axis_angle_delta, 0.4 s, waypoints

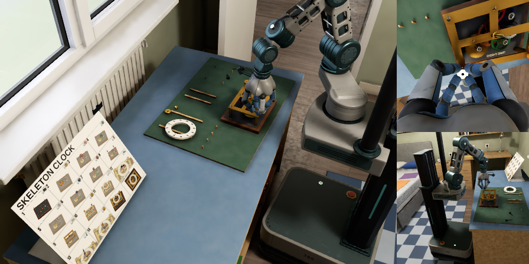R 370 112 120, 0 0 -100, -83 -55 0, 19, tips 0 -19 157, 18 0 158, 0 19 157, -19 0 157. Base. Camera -13 1253 1139, 35 -62 -70, -87 -49 0

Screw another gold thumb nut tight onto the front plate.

position: 0.0 0.0 -1.3; rotation: 0.04 0.00 1.00 1.2; gripper: 0.4; thumb: 0.0 0.7 -0.4; index: -1.4 0.2 -0.7; middle: 0.0 -1.2 -0.6; ring: 1.4 0.2 -0.7
base: 0.0 0.0 0.0
